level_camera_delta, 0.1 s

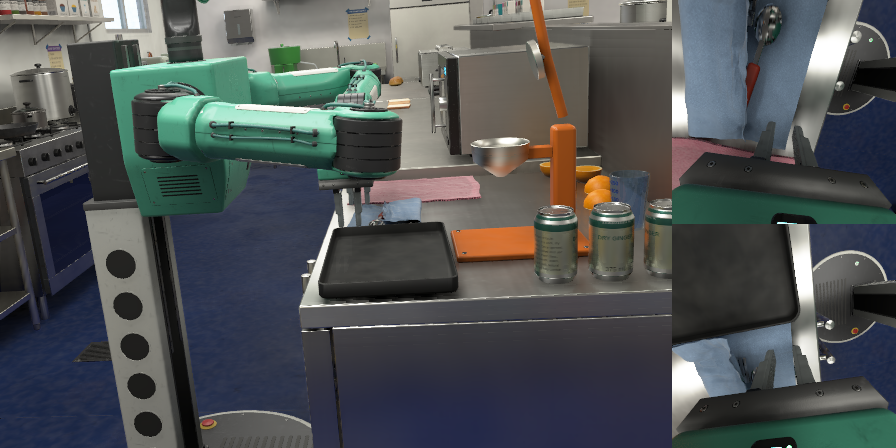R -3 379 1417, 1 100 0, -100 1 9, 25. L 23 374 1586, -1 100 -1, -99 0 10, 26. Base. Camera 408, -2 26 96, 100 8 0

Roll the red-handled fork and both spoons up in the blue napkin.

R501515499501500500500 L505517499500500499500 B500500500
